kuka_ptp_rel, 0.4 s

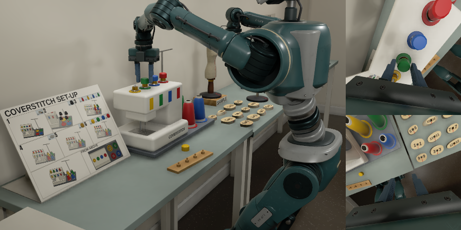R joints 101 75 -83 121 -79 103 -123, 361 -323 299, 1 0 -100, -18 -98 0, 46. L joints 116 7 -126 63 -51 77 149, 558 62 275, 0 0 -100, -96 -28 0, 40. Torso joints 378. Base. Camera -335 1295 599, 50 -81 -30, -85 -53 0

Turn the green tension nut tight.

L: PTP_REL {A1 0.18, A2 -0.04, A3 -0.16, A4 0.08, A5 0.19, A6 -0.08, A7 2.62}
L: GRIP(0.0)
